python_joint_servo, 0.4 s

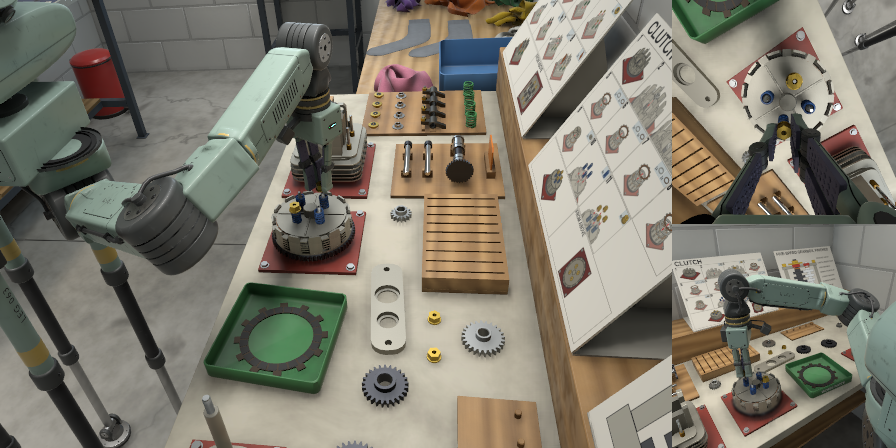R joints 42 106 -68 111 -66 104 -163, 619 121 130, -1 0 -100, -85 52 0, 16. Torso joints 594. Base. Camera 832 -716 691, -18 77 -61, 98 16 -9
arm.servo_j([0.736, 1.856, -1.183, 1.942, -1.147, 1.812, -2.849])
arm.gripper.move(0.016)
torso.move(0.594)
base.move(0.000, 0.000, 0.000)

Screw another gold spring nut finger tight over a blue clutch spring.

arm.servo_j([0.739, 1.838, -1.202, 1.960, -1.169, 1.797, -2.843])
arm.gripper.move(0.000)
